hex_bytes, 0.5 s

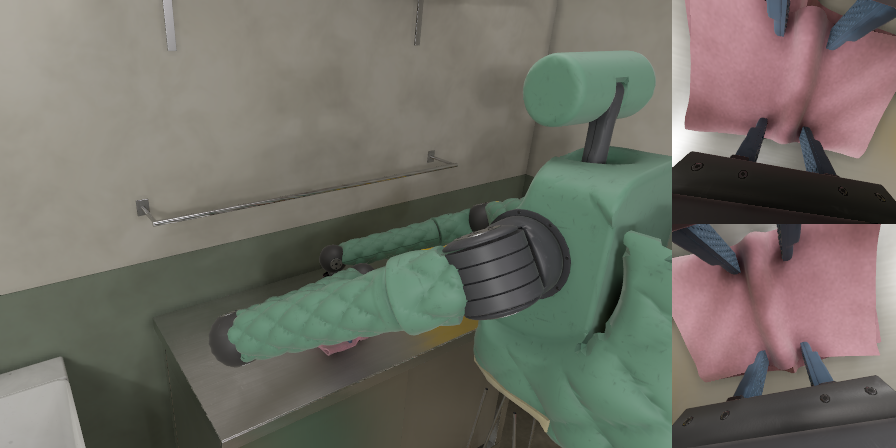R 19 929 1377, 4 100 -6, -80 -1 -60, 46. L 88 929 1284, -4 100 6, 81 -1 59, 46. Base. Camera 948, 1 40 92, 100 -3 0

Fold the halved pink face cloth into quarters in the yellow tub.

7FB8017FF7FC7F47FFB137FB8017F97F97FC802AFE800800800
